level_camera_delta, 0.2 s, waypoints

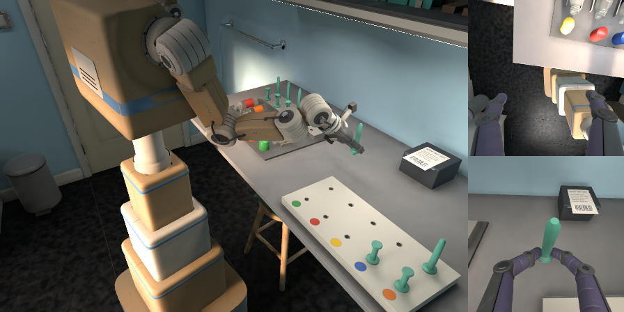R 345 557 830, 64 70 31, 44 -1 -90, 12, tips 0 -14 145, 0 14 147. L -228 471 1253, 0 100 0, 62 0 -79, 126, tips 0 75 146, 0 -74 147. Base. Camera 671, -2 57 82, 100 4 0

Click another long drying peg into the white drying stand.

R509500440500510500488t500511495i500479490 L500500500
